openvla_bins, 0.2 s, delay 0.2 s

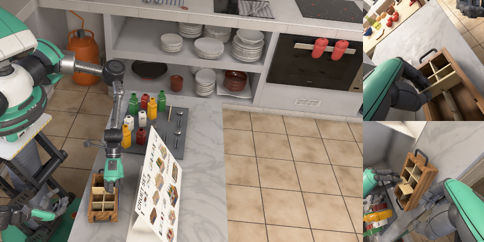R -454 280 1286, 30 -55 78, 56 76 33, 30, tips 15 24 125, 21 70 125, 4 69 125, -12 70 122, -28 72 109. L -290 275 1392, -8 79 61, -10 -61 78, 0, tips 16 -38 124, 25 -52 126, 8 -52 125, -10 -43 56, -22 -42 51. Base. Camera 1232, 9 -75 -66

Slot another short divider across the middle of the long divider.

128 128 128 128 128 128 80 128 128 128 128 128 128 128 128 128 128 128 128 128 128 128 127 137 136 128 128 128 0 128 128 128 128 128 128 129 129 128 128 128 128 128 128 128 128 128 128
